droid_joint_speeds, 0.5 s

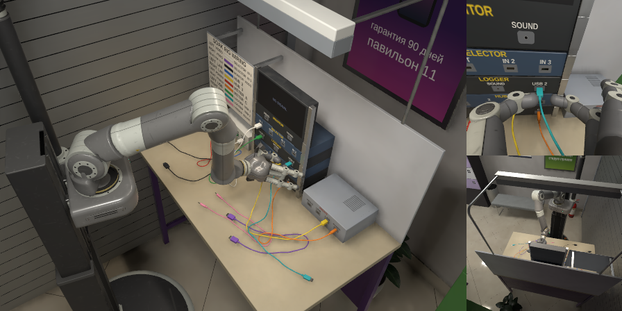R joints 20 61 22 118 11 -76 91, 734 40 183, 94 13 -32, 14 -99 2, 20, tips 0 -22 158, 30 110 168, 0 21 161, -30 109 169. Torso joints 954. Camera 146 -994 1338, 25 68 -69, 94 -35 0

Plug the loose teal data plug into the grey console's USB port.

[0.09, -0.13, -0.01, 0.15, 0.58, 0.02, -0.08, 0.86, 0.000, 0.000, 0.000, 0.000, 0.015, -0.011, 0.000, 0.000, 0.000, 0.000, 0.021, -0.016, 0.001]
